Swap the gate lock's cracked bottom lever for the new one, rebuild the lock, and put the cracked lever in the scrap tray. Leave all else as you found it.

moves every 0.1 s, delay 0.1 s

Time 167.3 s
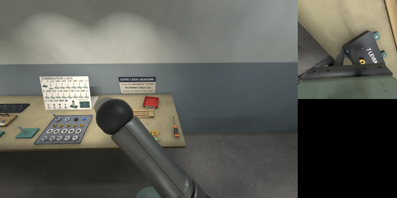C541 R442677361501600500546500589022e478560301

R500502500500500501478
hold
hold
hold
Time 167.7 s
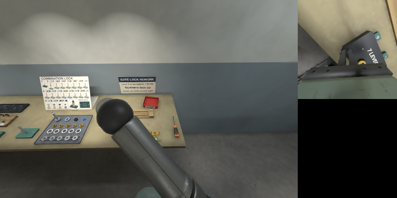C541 R442678361500600500546500589008e478561302

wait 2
R500500500500499500500
R500500500500493500500e504499505
R500500500500485500500
R500500501500476500500
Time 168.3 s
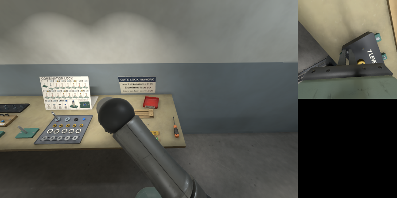C541 R442678361500600500539500592008e478561303

R500500500500472500500
R500499500500476500500
R500499500500483500500
R500500500500491500500
